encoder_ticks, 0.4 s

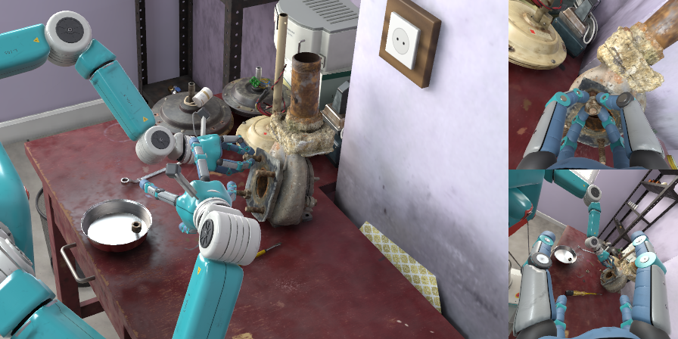R joints 32 54 22 117 -57 85 -102, 372 -269 377, 16 94 -29, 96 -23 -19, 126, tips 0 -73 123, 72 0 123, 0 72 123, -72 0 123. L joints 96 30 -113 86 4 -53 -50, 670 56 125, 93 -23 -29, 30 1 95, 16, tips 0 15 123, 17 0 123, 0 -15 123, -15 0 123. Torso joints 369. Camera -99 -1242 1227, 41 68 -60, 87 -49 5
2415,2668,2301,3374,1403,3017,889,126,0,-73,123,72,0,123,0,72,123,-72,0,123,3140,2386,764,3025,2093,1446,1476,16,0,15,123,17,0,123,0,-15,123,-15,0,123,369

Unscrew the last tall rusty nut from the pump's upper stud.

2410,2665,2301,3376,1401,3017,886,126,0,-73,123,72,0,123,0,72,123,-72,0,123,2973,2424,1004,3026,2052,1442,1825,0,0,4,117,0,0,114,0,3,114,1,0,114,372
